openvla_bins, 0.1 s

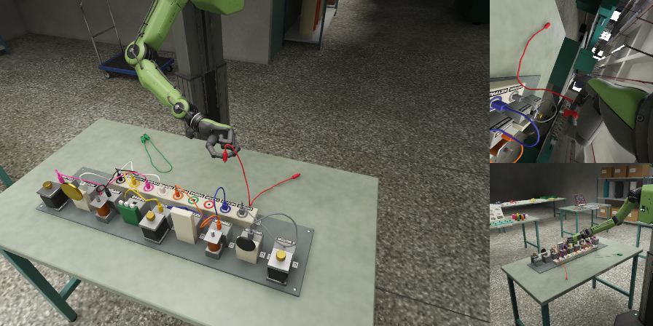R -56 -15 898, 19 82 -54, 98 -14 13, 2, tips 17 34 106, 19 57 109, 7 45 62, -10 43 56. Base. Camera 796, -1 -75 -66

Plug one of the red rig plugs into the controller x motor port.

117 145 133 134 136 134 0 128 128 128 128 128 128 128 128 128 128 128 128 128 128 128
